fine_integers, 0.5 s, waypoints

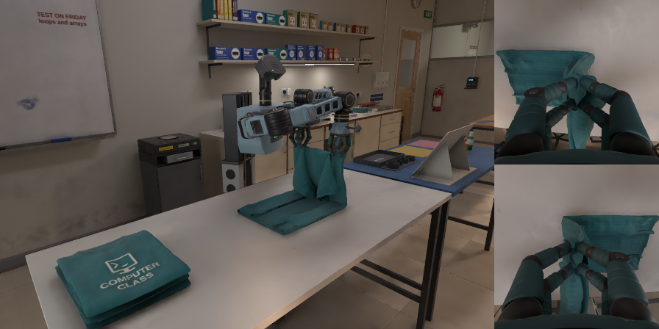R 457 -210 1018, -3 -7 -100, -42 -90 8, 2, tips 18 -11 128, 19 7 127, -19 8 128, -19 -9 128. L 269 -123 1025, -4 -8 -100, 43 90 -9, 2, tips 18 11 128, 19 -7 128, -19 -8 128, -19 8 128. Base. Camera 667 -1530 1346, -41 87 -27, 91 42 -3
45722,-20959,101816,29901,-6574,-246,181,1824,-1149,12831,1857,651,12749,-1857,753,12831,-1857,-853,12798,26912,-12295,102542,-6841,-30394,1289,206,1850,1111,12835,1857,-715,12806,-1857,-800,12816,-1857,793,12813,0,0,0

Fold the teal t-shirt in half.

47598,-17880,101816,29952,-6577,-203,0,1832,609,11940,1857,-1831,11125,-1857,-1932,11111,-1857,1831,11100,28577,-8762,102542,-6842,-30426,1077,0,1849,-624,12007,1857,1798,11233,-1857,1903,11087,-1857,-1904,11095,-1222,-2671,-1
